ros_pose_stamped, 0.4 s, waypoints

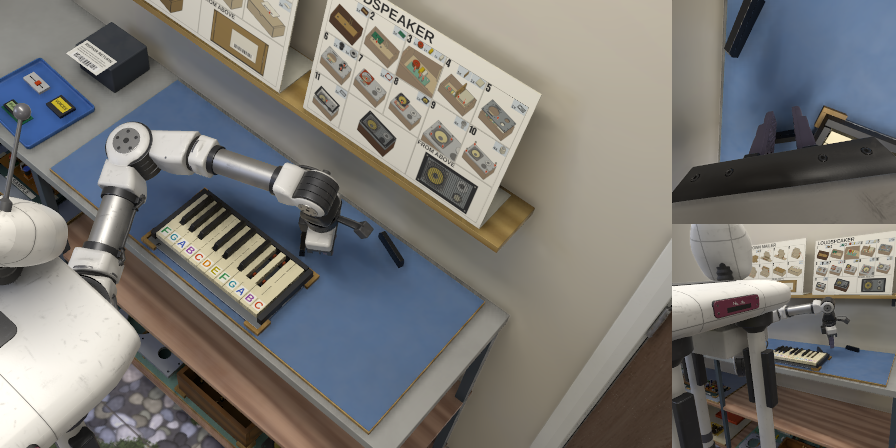R 720 -156 68, 27 1 -96, -83 -50 -23, 24. Base. Camera -78 -715 1480, 48 33 -81, 65 -76 7
pose: {position: {x: 0.7198, y: -0.1561, z: 0.0682}, orientation: {x: -0.858, y: 0.495, z: -0.114, w: 0.070}}
gripper: {position: 0.0236}
base: {forward: 0.0000, left: 0.0000, turn_left: 0.000}

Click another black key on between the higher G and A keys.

pose: {position: {x: 0.7892, y: -0.2174, z: 0.0629}, orientation: {x: -0.644, y: 0.737, z: -0.164, w: 0.119}}
base: {forward: 0.0000, left: -0.0002, turn_left: 0.000}
